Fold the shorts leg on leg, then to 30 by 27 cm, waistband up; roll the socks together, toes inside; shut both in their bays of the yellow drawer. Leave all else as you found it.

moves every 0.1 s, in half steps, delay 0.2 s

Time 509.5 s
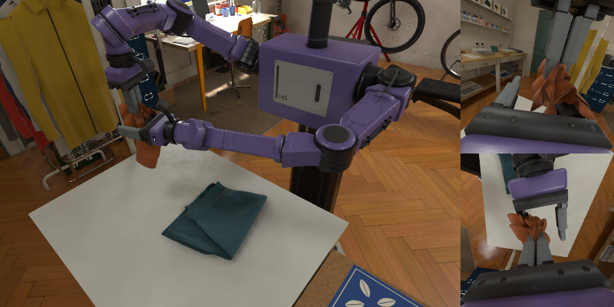C537 R431592428500600500465500406007e454549507 L423600426406500535535500594066e556599385

hold
hold
hold
hold
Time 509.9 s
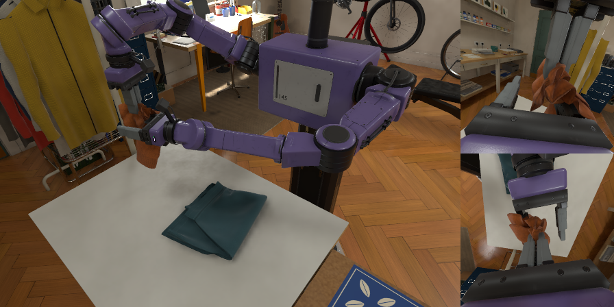C537 R431592427500600500465500406007e454549507 L423600426406500535535500594066e556599385

hold
hold
hold
hold
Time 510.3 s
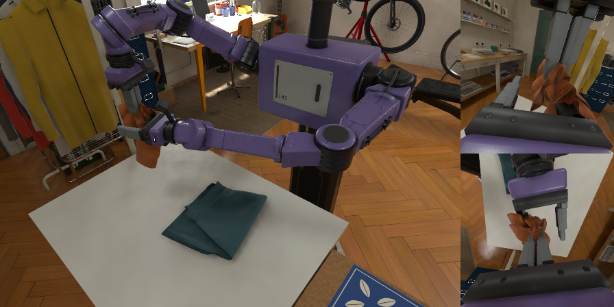C537 R431592428500600500465500406007e454549507 L423600426406500535535500594066e556599385

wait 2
R500502498502500498500
hold
R498506496506500498500
R498506494506500498500
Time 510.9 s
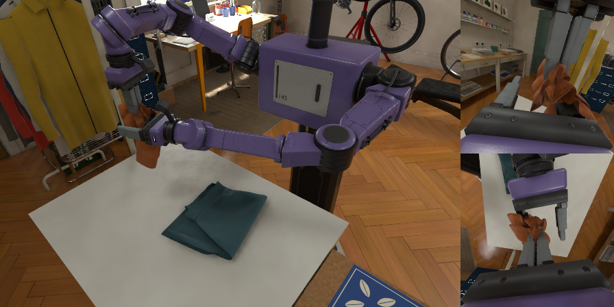C537 R431592428500600500465500406007e454549507 L423600426406500535535500594066e556599385

R497508492508500497500
R499508492
R499508492506500496500
R498506494
